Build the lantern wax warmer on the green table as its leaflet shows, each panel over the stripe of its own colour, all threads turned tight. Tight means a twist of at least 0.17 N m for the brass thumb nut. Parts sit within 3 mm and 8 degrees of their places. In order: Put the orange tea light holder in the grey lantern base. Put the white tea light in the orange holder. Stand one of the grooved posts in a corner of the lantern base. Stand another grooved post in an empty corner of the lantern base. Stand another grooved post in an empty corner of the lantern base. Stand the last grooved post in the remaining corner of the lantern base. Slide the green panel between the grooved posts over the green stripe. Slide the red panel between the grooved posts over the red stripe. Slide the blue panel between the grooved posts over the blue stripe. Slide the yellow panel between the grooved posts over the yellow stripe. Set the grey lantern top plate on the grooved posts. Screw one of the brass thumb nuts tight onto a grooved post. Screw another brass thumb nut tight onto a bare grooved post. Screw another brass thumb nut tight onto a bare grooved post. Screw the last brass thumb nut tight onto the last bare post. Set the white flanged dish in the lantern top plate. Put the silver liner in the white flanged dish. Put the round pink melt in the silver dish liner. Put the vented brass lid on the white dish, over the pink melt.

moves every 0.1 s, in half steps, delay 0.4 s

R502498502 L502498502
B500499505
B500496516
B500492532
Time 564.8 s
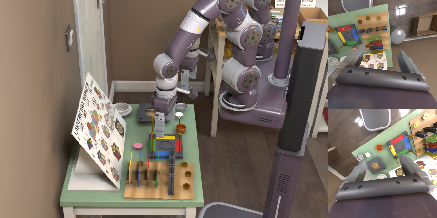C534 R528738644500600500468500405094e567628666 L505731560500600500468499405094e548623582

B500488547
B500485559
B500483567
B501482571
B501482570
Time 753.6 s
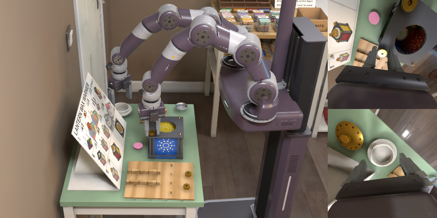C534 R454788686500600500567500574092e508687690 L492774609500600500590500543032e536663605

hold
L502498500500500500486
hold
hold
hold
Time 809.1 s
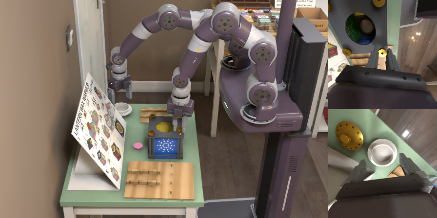C534 R454788686499600500567500574092e508687690 L519769609500600500597500475024e554652605

L504510500
L502508500500500502500
L500508500
L502508498
L502508498
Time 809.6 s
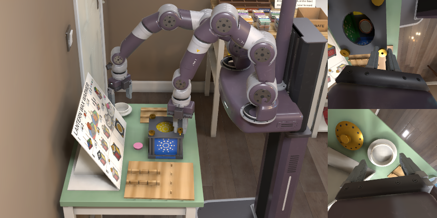C534 R454788686500600500567500574092e508687690 L520771609501600500597499475024e552653605

hold
L502498500
hold
hold
hold
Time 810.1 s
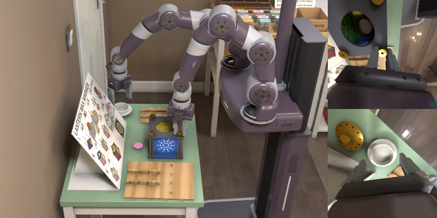C534 R454788686499600500567500574092e508687690 L519773609500600500597500475024e551654605

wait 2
L502498500500544500500
L502498500500588500500
L502498500500604498500
L502498500500606498500
L502498500502608500500
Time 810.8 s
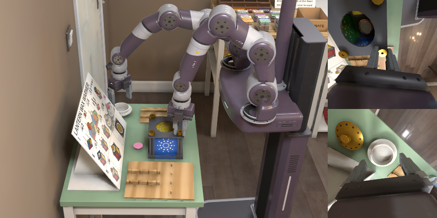C534 R454788686500600500567500574092e508687690 L519773609500600500596500471024e551654605

L502498500502606500500
L502498500500606500500
L504498500500606500500
L504498498502606500500
L504498498500608500500
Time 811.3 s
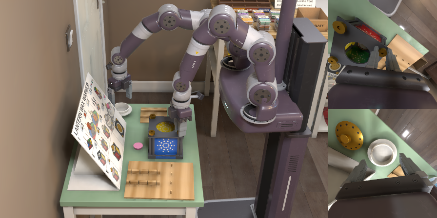C534 R454788686500600500567500574092e508687690 L519773609500600500521500402024e551654605

L502498498500608500500
L502498498500606498500
L502498498500606500500
L502498498502606500500
L502498498502606500500
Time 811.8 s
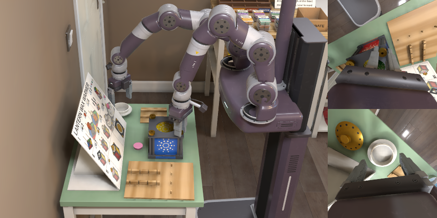C534 R454788687500600500567500574092e508687690 L519773609500600500429500429024e551654605

L502498498500608500500
L502498498500608500500
L502498498500608500500
L502498498500606500500
L502498498500606500500
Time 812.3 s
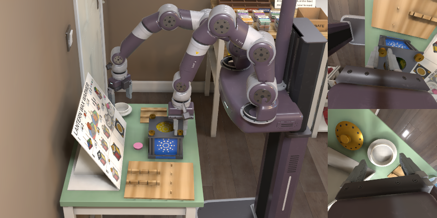C534 R454788686500600500567500574092e508687690 L519773609500600500402500520024e551654605

L502498498500608500500
L502498498502600500500
L502498498502562500500
L502498498500524500500
hold
